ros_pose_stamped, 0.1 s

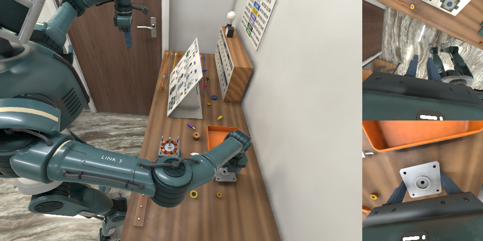R 595 -290 21, 1 0 -100, 94 -35 1, 83. L 360 299 324, 1 -1 -100, -27 -96 0, 23. Base. Camera 253 -538 687, 30 62 -72, 93 -37 7
right_pose: {position: {x: 0.5945, y: -0.2901, z: 0.0207}, orientation: {x: 0.822, y: 0.569, z: 0.003, w: 0.003}}
right_gripper: {position: 0.0832}
left_pose: {position: {x: 0.3596, y: 0.2994, z: 0.3242}, orientation: {x: 0.991, y: -0.137, z: 0.005, w: 0.003}}
left_gripper: {position: 0.0235}
base: {forward: 0.0000, left: 0.0000, turn_left: 0.000}

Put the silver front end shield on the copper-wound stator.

right_pose: {position: {x: 0.5929, y: -0.2888, z: 0.0262}, orientation: {x: 0.822, y: 0.569, z: 0.004, w: 0.003}}
right_gripper: {position: 0.0718}
base: {forward: 0.0000, left: 0.0001, turn_left: 0.000}
